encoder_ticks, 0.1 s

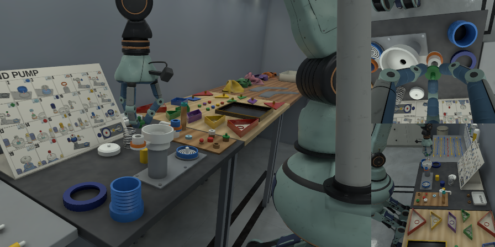R joints -38 12 111 -9 50 -11, 326 258 187, 0 -2 -100, 58 82 -2, 22, tips 0 -20 146, 17 10 146, -15 8 146. Torso joints 213. Base. Camera -79 701 376, 50 -81 -31, -84 -54 4
1614,2180,3314,1947,2620,1921,22,0,-20,146,17,10,146,-15,8,146,213,0,0,2048

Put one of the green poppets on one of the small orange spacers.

1614,2189,3315,1950,2605,1919,7,0,-12,143,8,4,141,-5,3,141,213,0,0,2048
